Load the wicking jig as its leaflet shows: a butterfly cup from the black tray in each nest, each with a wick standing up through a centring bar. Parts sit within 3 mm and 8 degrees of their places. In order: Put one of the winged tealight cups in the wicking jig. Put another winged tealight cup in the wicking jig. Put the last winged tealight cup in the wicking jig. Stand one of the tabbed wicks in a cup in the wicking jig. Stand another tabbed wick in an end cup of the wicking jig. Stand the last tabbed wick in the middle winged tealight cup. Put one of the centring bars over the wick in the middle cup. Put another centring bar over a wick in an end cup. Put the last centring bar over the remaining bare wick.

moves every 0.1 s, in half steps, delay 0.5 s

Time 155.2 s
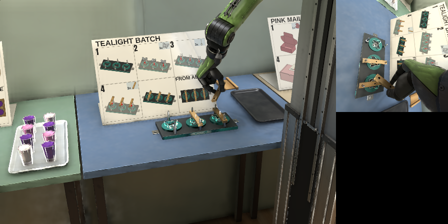C526 R533630558546587515417537541005t515533624i515561625m507544571r490540563e577532578

R441504474487468517500
R441506474488470519500
R440510477489472520500
R440516480488472523500
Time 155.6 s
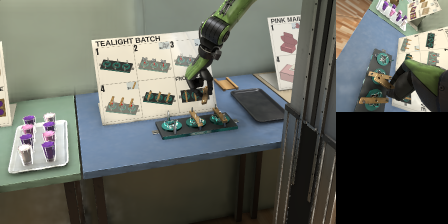C526 R521631552534593515407532516005t515533624i515561625m507544571r490540563e573532579

R444522487488476523500
R452528493491480521500
R463534501495486519500
R477538504497492515500
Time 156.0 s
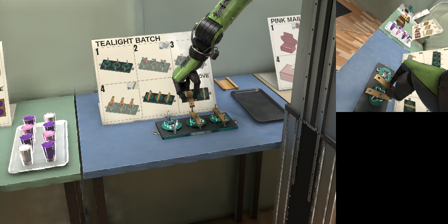C526 R508632547519597513402520493005t515533624i515561625m507544571r490540563e570535579

R489532504499496510500
R497524502
hold
R500504500
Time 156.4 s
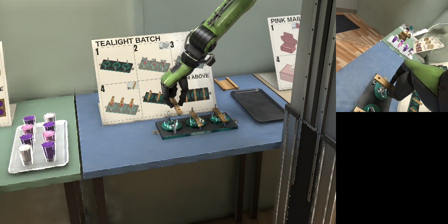C526 R499636545504600509403506478005t515533624i515561625m507544571r490540563e570539577

hold
hold
hold
hold
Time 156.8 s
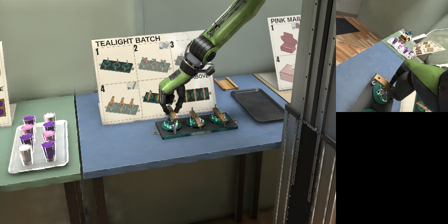C526 R496642546498600508403500475005t515533624i515561625m507544571r490540563e571546572

hold
R498502501498500501500
R498504501
R498506501499500503500
R500508500
R500508500
R500506500
R500506500498500501500
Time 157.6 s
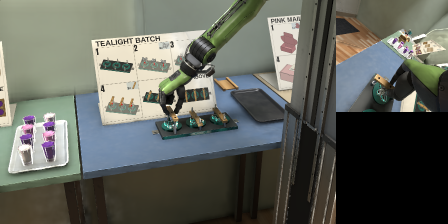C526 R496643546497600508403499475005t515533624i515561625m507544571r490540563e571546571

R502506499
hold
R500502500
hold
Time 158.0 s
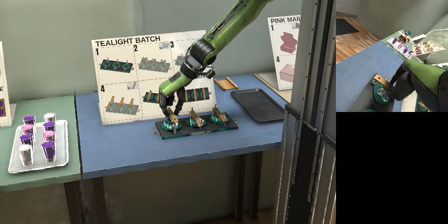C526 R496645546496600507403498475005t515533624i515561625m507544571r490540563e572548570

hold
R500500500498498501500
R500502500
R500504500498500501500
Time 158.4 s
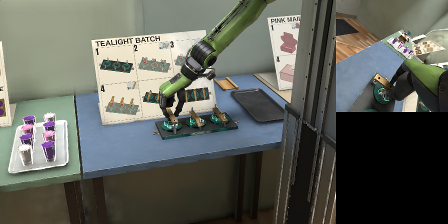C526 R496645546496600507403497475005t515533624i515561625m507544571r490540563e572548569

R499504498498500501500
R500506500
R500508500499500503500
R502512499
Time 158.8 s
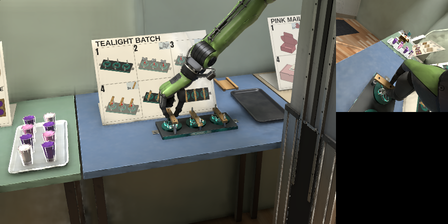C526 R496646547495600506403496475005t515533624i515561625m507544571r490540563e572548569

R502512499
R500512500501500502500
R500510500
R500506500
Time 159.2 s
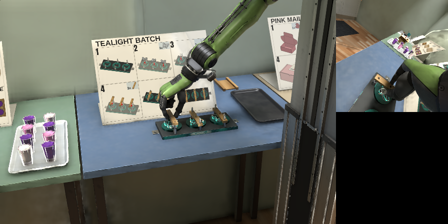C526 R496647546494600505403495475005t515533624i515561625m507544571r490540563e572549568

hold
R500502500498500501500
hold
hold
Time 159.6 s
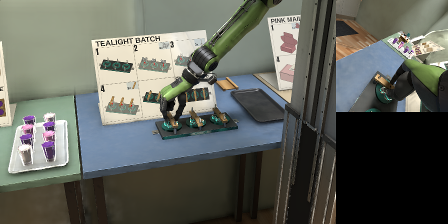C526 R496649546492600506403494475005t515533624i515562625m507544571r490540563e573552566

hold
Rt500501500i500499500
Rt500499500i500501500
Rt500497500i500502500
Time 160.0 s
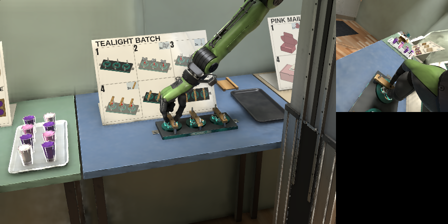C526 R496650546492600505403493475005t514533624i515562625m507544571r490540563e573552566

Rt500496500i500504500
Rt500496500
Rt500496500
hold
hold
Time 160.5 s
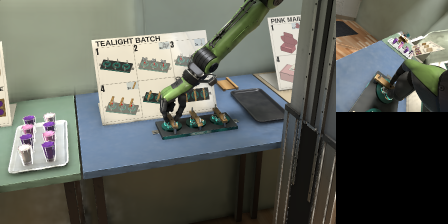C526 R496650546492600505403493475006t514533624i515562625m507544571r490540563e573552566

Rt500498501
hold
hold
R500500500
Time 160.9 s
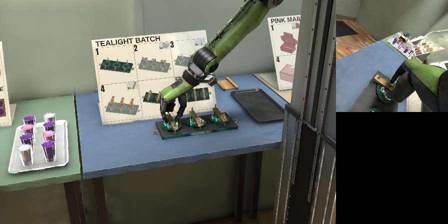C526 R496650546492600505403493475011t514529624i515566625m507544571r490540563e573552566

Rt501500500
hold
Rm500500501r500500501
Rm500500502
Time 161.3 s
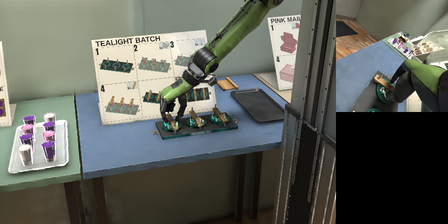C526 R496650546492600505403493475013t514527624i515566625m507544571r490540563e573552566

R499502498r500500502
R498502497
Rm499500501
R499500498
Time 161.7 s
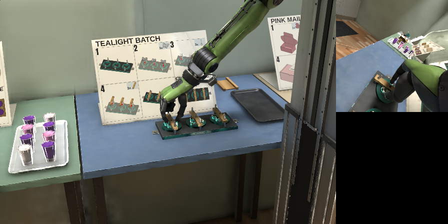C526 R496650547492600505403493475013t515527625i515566625m507544571r490540563e573552566

Rm500500501
hold
Rt500506500i500495500
hold
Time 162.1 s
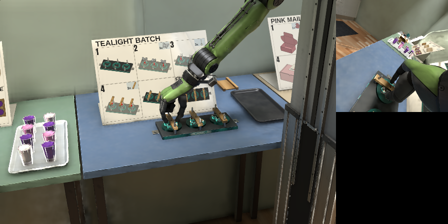C526 R496650546492600505403493475013t515527625i515566625m506544574r490540565e573552565

Rt500501500i500495500
Rt500500499i500495500
Rt500503499i500498500
Rt500506499i500498499m500500499
Rm500500498r500500499
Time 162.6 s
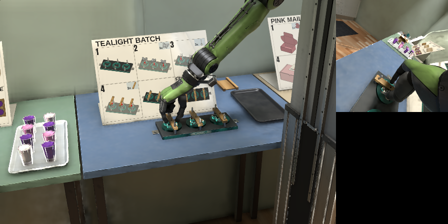C526 R496650546492600505403493475010t515528625i515563626m507544574r490540566e573552565

Rr500500498
Rm500500498
hold
hold
hold
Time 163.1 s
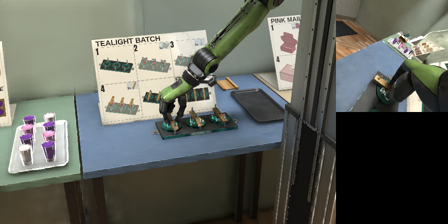C526 R496650546492600505403493475010t515527625i515560626m507544574r490540566e573552565

R500498500498498501500
R500496500
R498498501498498501500
hold
hold
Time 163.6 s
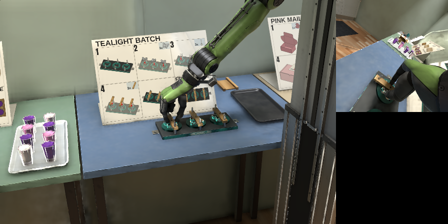C526 R496650546492600505403493475009t515528625i515561625m507544572r490540564e573552565

hold
hold
Rt500505499
Rt500503499i500501500m500499500
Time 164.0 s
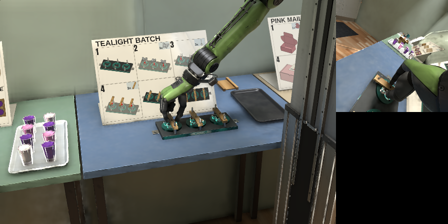C526 R496650546491599504404492474009t515529625i515561625m507544572r490540564e573552566

Rt500500499i500504500m500500502r500500502
Rt500498499i500505500
R500500500r500500502
R500500500500500500500m500500501
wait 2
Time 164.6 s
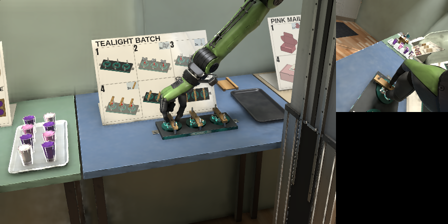C526 R496650546491599504404492474010t515528625i516562625m507544572r490540564e573552566

R502498499t500499500i500502500
R500492500499500498500t500491500i500510500
R500482500t500488500i499513500
R500474500498498497500
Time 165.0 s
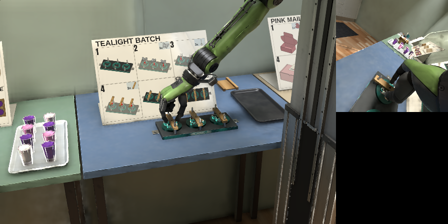C526 R496650546491599504404492474013t515527624i515566625m507544574r490540566e573552566

R500466500500498496500
R500458500504492495500i500501500
R503450498509484492500
R510444494514478492500
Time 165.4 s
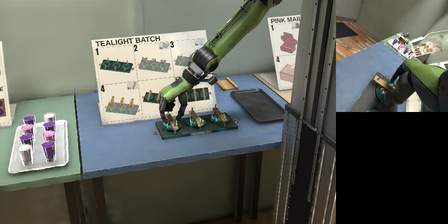C526 R496648546491600504404493474025t515519624i515575625m507544574r490540566e573550567

R514442492517474490500
R517444490519474489500
R521450488519474489500
R522458490517476490500
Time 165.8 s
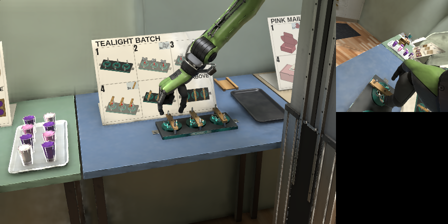C526 R496641546494600505405496470032t515515624i515579625m507544574r490540566e571545572

R521464492516478491500
R518472492512482493500
R515478494510486494500
R511484496507492496500
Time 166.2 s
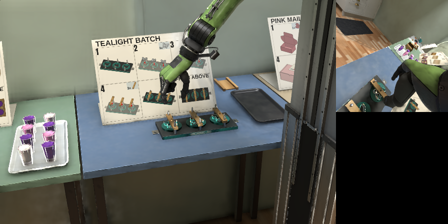C526 R499629545500599517411508454032t515515624i515579625m507544574r490540566e564533582

R508490498505494497500
hold
R502498499
hold
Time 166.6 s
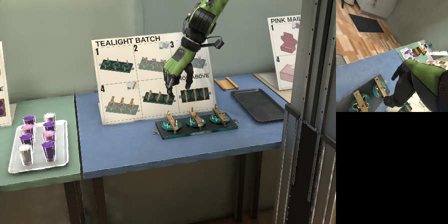C526 R504622543503596528421519442032t515515624i515579625m507544574r490540566e556523588

hold
hold
hold
hold
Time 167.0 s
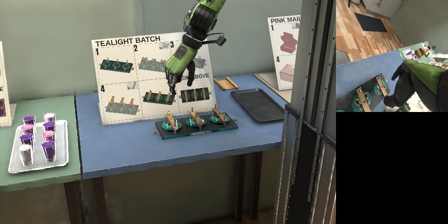C526 R505621543503595530422521441032t515515624i515579625m507544574r490540566e555521589

hold
hold
hold
hold
